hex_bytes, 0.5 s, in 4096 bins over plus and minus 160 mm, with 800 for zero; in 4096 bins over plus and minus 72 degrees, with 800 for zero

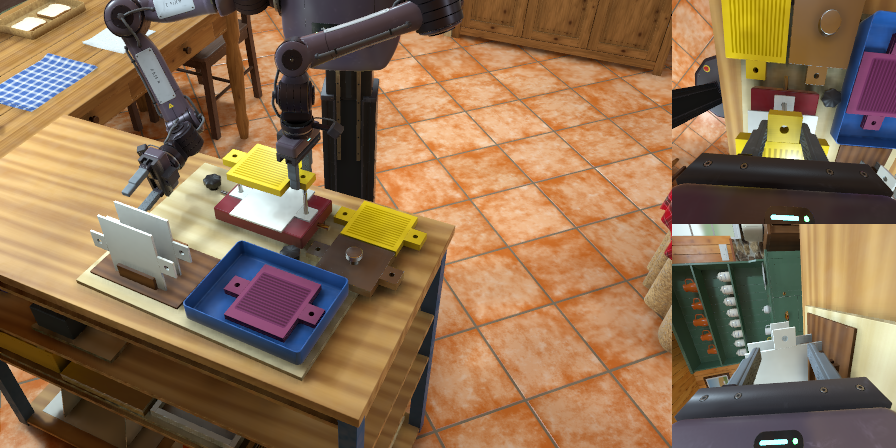R -468 938 1132, -44 20 -87, 9 98 18, 66. L -91 888 1150, 0 100 0, -45 0 -89, 44. Base. Camera 1052, -1 67 75, 100 2 0

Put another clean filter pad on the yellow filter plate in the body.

83F88898191D7FF807663800805802800800800B3D800800800
